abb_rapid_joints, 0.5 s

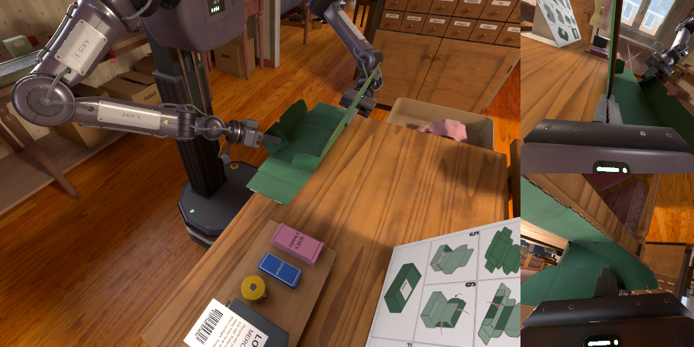R joints -14 64 -54 123 19 -5 7, 355 -95 815, 67 62 -41, -74 57 -36, 0. L joints 55 41 -87 61 -34 61 -142, 510 100 815, -7 -97 -24, -97 1 23, 3. Torso joints 721. Base. Camera 655 -658 1324, -38 58 -72, 86 51 -4
T_ROB_R: MoveAbsJ [-13.6,63.9,-53.7,123.4,18.7,-4.7,6.6], vmax, fine, tool0;
T_ROB_R: g_MoveTo 0.0;
T_ROB_L: MoveAbsJ [54.6,40.7,-87.3,61.1,-33.7,61.1,-141.5], vmax, fine, tool0;
T_ROB_L: g_MoveTo 2.6;
Set_torso [720.6];
Set_base [0.0,0.0,0.0];

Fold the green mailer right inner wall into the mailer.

T_ROB_R: MoveAbsJ [-22.9,78.1,-53.7,121.9,29.2,7.1,11.5], vmax, fine, tool0;
T_ROB_R: g_MoveTo 44.3;
T_ROB_L: MoveAbsJ [54.2,40.8,-87.0,61.3,-33.4,60.8,-141.7], vmax, fine, tool0;
T_ROB_L: g_MoveTo 0.0;
